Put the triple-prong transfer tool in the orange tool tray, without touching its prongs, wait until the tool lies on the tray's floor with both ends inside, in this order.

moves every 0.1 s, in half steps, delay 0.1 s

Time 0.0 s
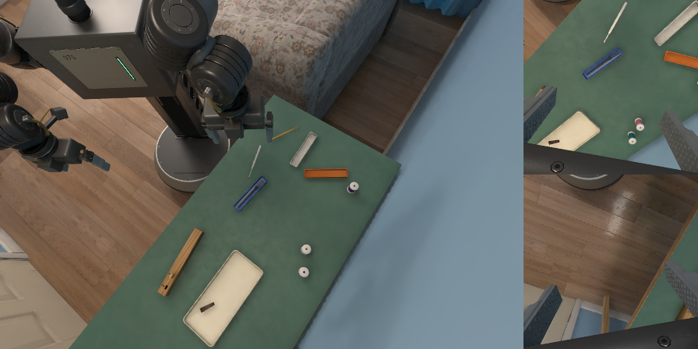C569 R369652316500600500600500498110e320562363 L480628321500600500600500498110e480563384

hold
R500498500 L500496500
R500490500e500490500 L500490500e500490500
R500478500e500478500 L498480501e500480500
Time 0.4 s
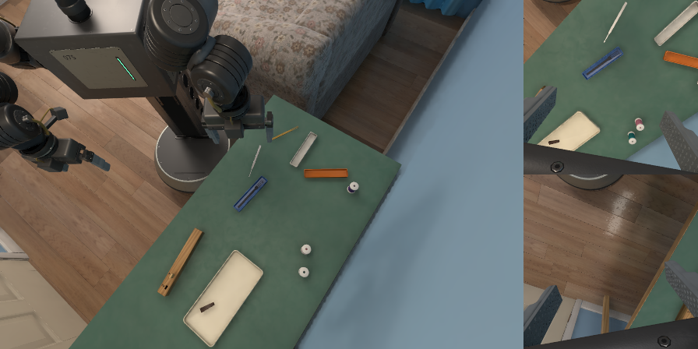C569 R369652316500600500600500498110e320561363 L480627321500600500600500498110e479563384

R498468501e500466500 L498468501e503468501
R498460501e500460500 L498460501e500460500
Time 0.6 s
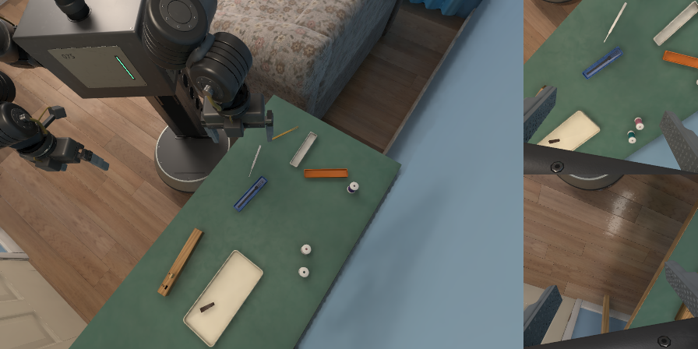C569 R369649316500600500600500498110e320558363 L480625321500600500600500498110e479559384

R498450501e498454501 L500450500e497454499
R500442500e499452506 L500442500e490450500
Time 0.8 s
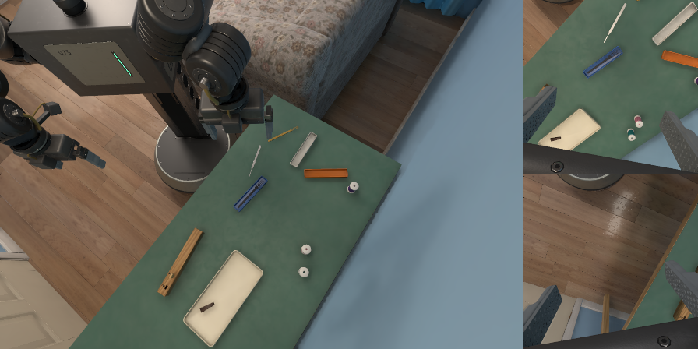C569 R369645316500600500600500498110e320554363 L480621321500600500600500498110e479555384

R500446500e501454504 L500446500e493452500
R500454500e501456502 L500454500e497456499
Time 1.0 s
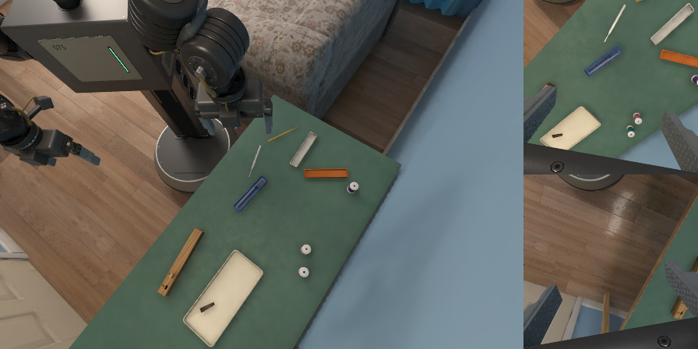C569 R369638316500600500600500498110e320549364 L480614321500600500600500498110e478550384

R500458500e500456500 L500458500e500456500
R500458500e500456500 L500456500e500456500
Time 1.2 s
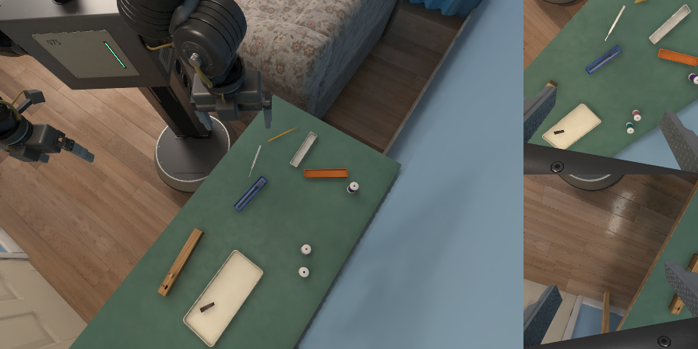C569 R369634316500600500600500498110e320544364 L480610321500600500600500498110e478545384

R500458500e499456498 L500458500e503456501
R498456501e499456498 L498456501e503456501
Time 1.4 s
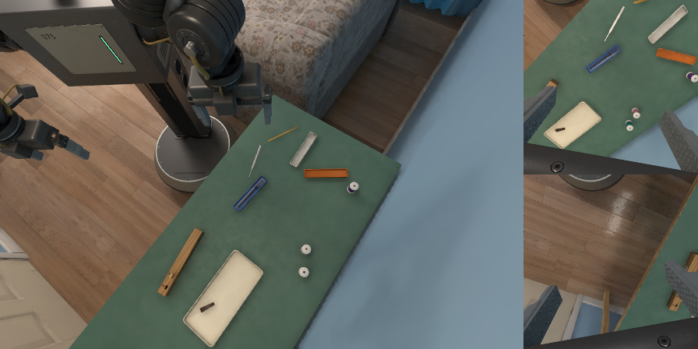C569 R369630316500600500600500498110e320540364 L480606321500600500600500498110e478541384

R498458501e499456498 L498458501e503456501
R500454500e500454500 L500454500e500454500
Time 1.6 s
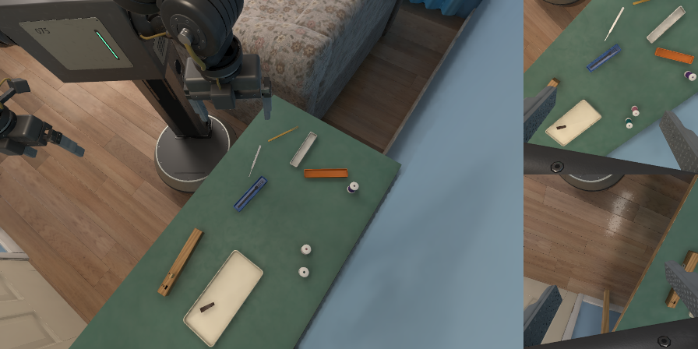C569 R369626316500600500600500498110e320535364 L480602321500600500600500498110e478536384

R500452500e500454500 L500454500e500454500
R500452500e501454502 L500452500e497454499
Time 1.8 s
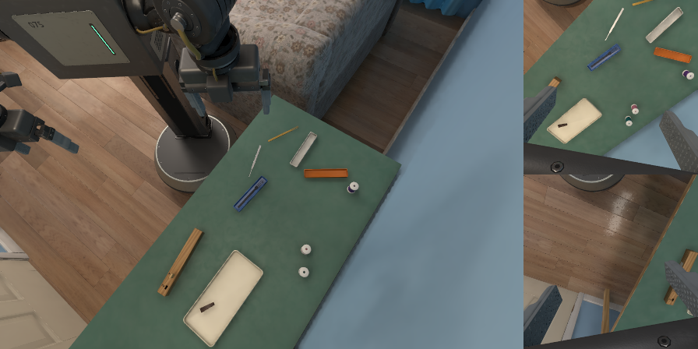C569 R369621316500600500600500498110e320531364 L480597321500600500600500498110e478532384

R500456500e500456500 L500456500e500456500
R500456500e500456500 L500454500e500456500
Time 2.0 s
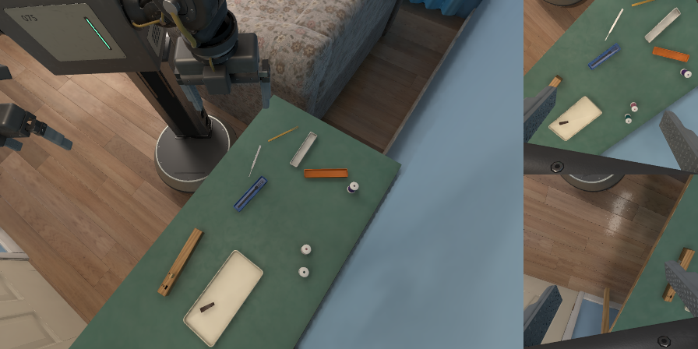C569 R369615316500600500600500498110e320526364 L480591321500600500600500498110e478527384

R500456500e500456500 L498456501e500456500
R500456500e500456500 L498456501e500456500
